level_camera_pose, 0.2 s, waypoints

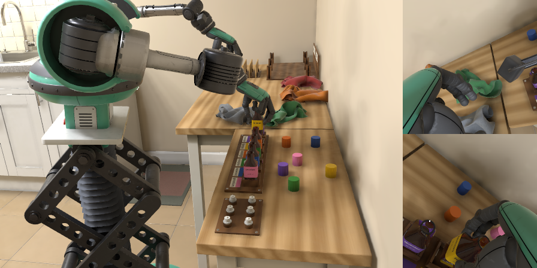R 154 422 1213, -2 100 1, 98 2 -21, 30, tips 15 25 124, 24 69 125, 6 69 125, -10 43 56, -22 42 51. L 70 273 1394, -1 100 -1, -99 -1 -10, 43, tips 15 -18 125, 24 -76 126, 7 -76 125, -10 -40 66, -21 -39 60. Camera 524, -2 35 93, 100 7 0
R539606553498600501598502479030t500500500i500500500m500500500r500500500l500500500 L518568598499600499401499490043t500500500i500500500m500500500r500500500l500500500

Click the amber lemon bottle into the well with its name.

R539608554499600501598501480015t504534487i498482495m500484494r500499500l501499501 Li500499500m500499500
